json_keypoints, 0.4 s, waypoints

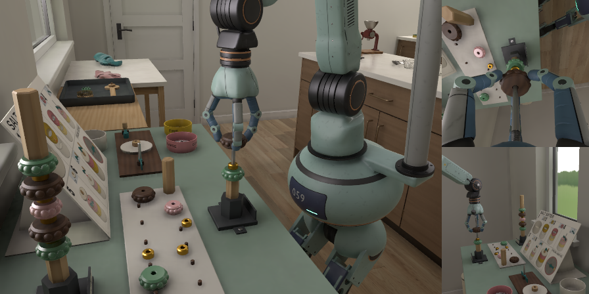R 355 78 191, 0 1 -100, -55 83 1, 51, tips 0 -33 146, 29 17 146, -30 17 146. Camera 765 679 460, -49 -79 -37, -85 53 1
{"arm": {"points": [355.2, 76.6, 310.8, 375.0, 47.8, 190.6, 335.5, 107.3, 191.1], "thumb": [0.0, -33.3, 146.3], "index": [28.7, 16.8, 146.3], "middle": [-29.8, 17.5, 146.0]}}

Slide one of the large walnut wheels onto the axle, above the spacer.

{"arm": {"points": [354.9, 76.6, 310.0, 377.5, 43.8, 189.8, 332.7, 111.3, 190.3], "thumb": [0.0, -39.4, 146.5], "index": [33.6, 19.4, 146.6], "middle": [-34.6, 20.1, 146.2]}}
